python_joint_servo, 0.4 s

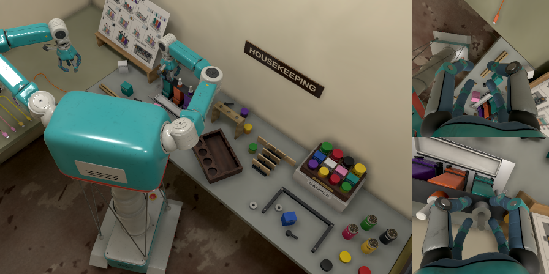R joints 82 29 -68 73 84 -91 28, 531 -90 147, 1 0 -100, 86 51 1, 44, tips 0 -29 123, 29 0 123, 0 29 123, -29 0 123. L joints 103 88 -88 122 -69 85 106, 369 321 270, -1 -1 -100, 60 80 -1, 35, tips 0 24 123, 24 0 123, 0 -24 123, -24 0 123. Torso joints 429. Base. Camera -728 -468 1545, 55 8 -83, 19 -98 4
right.servo_j([1.439, 0.508, -1.184, 1.271, 1.463, -1.595, 0.493])
right.gripper.move(0.044)
right.move_thumb(0.000, -0.029, 0.123)
right.move_index(0.029, 0.000, 0.123)
right.move_middle(0.000, 0.029, 0.123)
right.move_ring(-0.029, 0.000, 0.123)
left.servo_j([1.806, 1.534, -1.541, 2.137, -1.199, 1.477, 1.855])
left.gripper.move(0.035)
left.move_thumb(0.000, 0.024, 0.123)
left.move_index(0.024, 0.000, 0.123)
left.move_middle(0.000, -0.024, 0.123)
left.move_ring(-0.024, 0.000, 0.123)
torso.move(0.429)
base.move(0.000, 0.000, 0.000)

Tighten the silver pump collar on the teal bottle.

right.servo_j([1.453, 0.512, -1.208, 1.265, 1.486, -1.582, -0.402])
left.servo_j([1.805, 1.534, -1.542, 2.137, -1.200, 1.476, 1.856])
